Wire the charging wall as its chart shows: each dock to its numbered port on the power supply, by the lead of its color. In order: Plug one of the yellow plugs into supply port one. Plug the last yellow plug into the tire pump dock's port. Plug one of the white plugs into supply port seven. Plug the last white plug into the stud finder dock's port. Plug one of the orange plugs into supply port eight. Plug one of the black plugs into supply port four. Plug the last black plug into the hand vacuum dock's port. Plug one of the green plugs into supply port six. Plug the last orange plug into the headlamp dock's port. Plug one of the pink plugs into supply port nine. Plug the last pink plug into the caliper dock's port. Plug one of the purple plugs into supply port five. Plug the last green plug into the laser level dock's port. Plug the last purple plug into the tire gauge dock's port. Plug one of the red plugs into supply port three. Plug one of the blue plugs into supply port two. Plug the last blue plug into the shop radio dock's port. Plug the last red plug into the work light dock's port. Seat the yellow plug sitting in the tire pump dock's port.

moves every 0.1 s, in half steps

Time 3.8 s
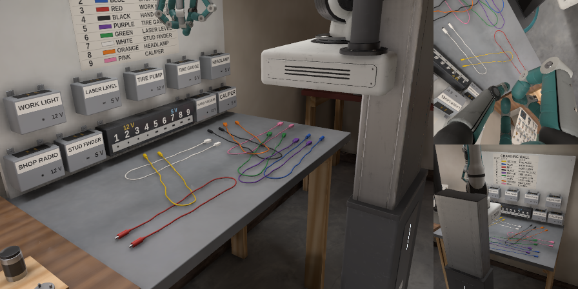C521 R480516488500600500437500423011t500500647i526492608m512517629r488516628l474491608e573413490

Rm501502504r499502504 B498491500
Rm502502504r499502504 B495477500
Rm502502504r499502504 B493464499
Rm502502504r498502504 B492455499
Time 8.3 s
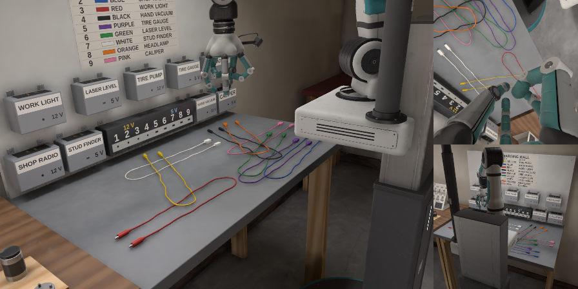C521 R504558509500600501437501422033t500500647i526492608m522530647r479529646l474491608e596454510

R444522534516480501500
R434528541519476500500
R431534542522472499500
R431536542523472499500
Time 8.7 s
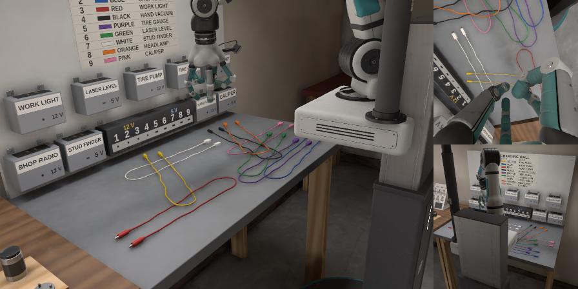C521 R489564519499599515453513413033t500500647i526492608m522530647r479529646l474491608e581457510

R431538542523472501500
R433540543522470499500
R435542544522470499500
R433544543522470499500
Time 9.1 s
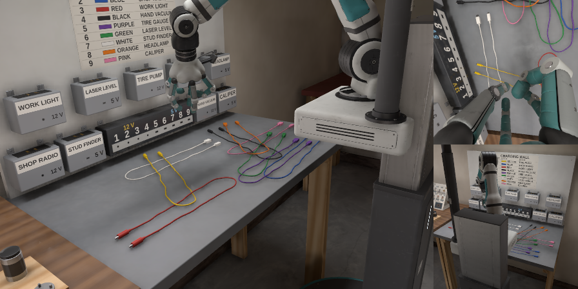C521 R473574528496595531473529408033t500500647i526492608m522530647r479529646l474491608e564463510

R433546543520470498500
R435546544520470498500
R435544544520470498500
R433544543520470498500
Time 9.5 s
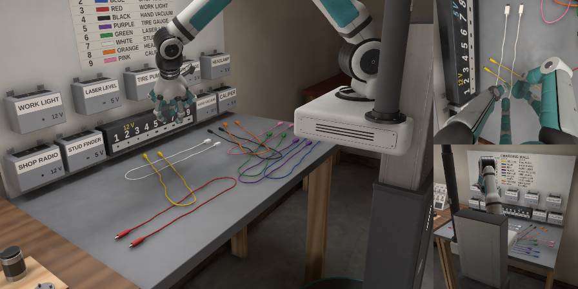C521 R458584538490590543495542409033t500500647i526492608m522530647r479529646l474491608e549472511

R433546543522470497500
R432546545522470497500
R434546545520470498500
R434548545520470498500
